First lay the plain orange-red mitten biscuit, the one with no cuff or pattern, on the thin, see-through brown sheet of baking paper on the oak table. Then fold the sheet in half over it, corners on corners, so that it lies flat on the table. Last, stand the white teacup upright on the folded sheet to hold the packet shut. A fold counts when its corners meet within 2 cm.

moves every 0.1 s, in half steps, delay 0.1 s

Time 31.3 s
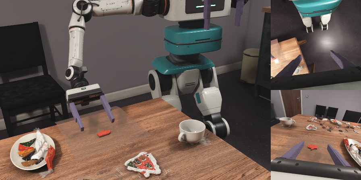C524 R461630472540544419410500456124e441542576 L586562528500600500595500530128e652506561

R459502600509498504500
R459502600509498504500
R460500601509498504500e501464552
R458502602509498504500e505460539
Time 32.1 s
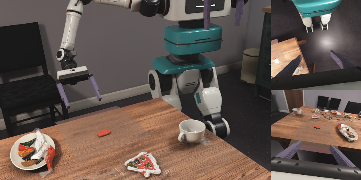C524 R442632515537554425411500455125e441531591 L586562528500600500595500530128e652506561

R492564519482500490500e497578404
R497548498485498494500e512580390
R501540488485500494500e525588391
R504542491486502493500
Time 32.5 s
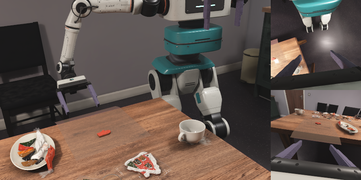C524 R441644519542542419411500454125e444549568 L586562528500600500595500530128e652506561

R510540482482500490500
R520534463475500488500e537612477
R529522450471502485500e532598502
R529504447471502485500e525570512
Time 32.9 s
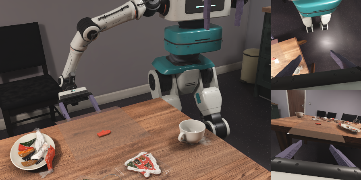C524 R444652513545525414411500454125e451572562 L585562528500600500595500530128e652506561

R525488452476502489500e515540510
R515480467486502493500e501506506
R508472481493502496500e489480502
R504468493e480462501
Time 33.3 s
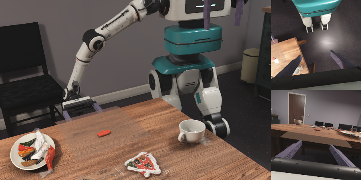C524 R449649504545508411411500455125e452576563 L585562528500600500595500530128e652506561

R502464497
R501464498500498500500
R501464498
R502466497
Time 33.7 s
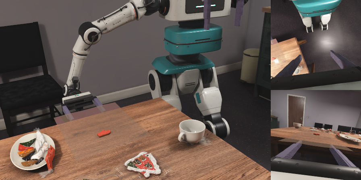C524 R449641504545507411411500455125e448566563 L586562528500600500595500530128e652506561

R504468491
R508476481
R512484475
R516490470
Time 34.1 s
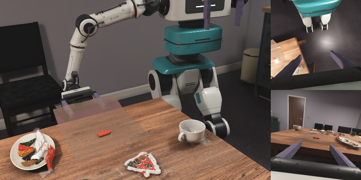C524 R450635500545507411411500455125e446559564 L585562528500600500595500530128e652506561

R515492471
R516488472502500501500
R514484473503500502500
R511480476503500502500
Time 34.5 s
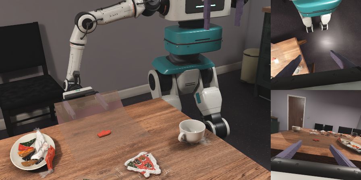C524 R454632494545508411411500455125e445555564 L585562528500600500595500530128e652506561

R511478476503500502500
R511480481506500502500
R507484486
R503492492
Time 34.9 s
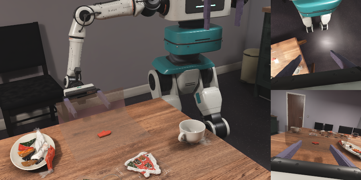C524 R456628489545512411411500455125e444548567 L586562528500600500595500530128e652506561

hold
hold
hold
hold
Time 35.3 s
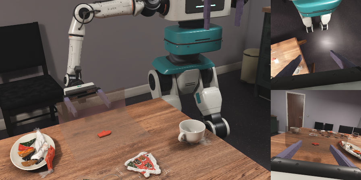C524 R456627488545512412411500455125e444548567 L585562528500600500595500530128e652506561

hold
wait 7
R505496489502500501500
R511494476505500503500
R514494473505500503500
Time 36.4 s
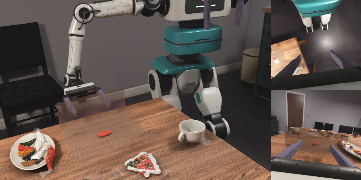C524 R457627487545513412411500455125e444547567 L585562528500600500595500530128e652506561

R516496472505500503500
R515498471508500503500
R513498470509500504500
R515504471508500506500
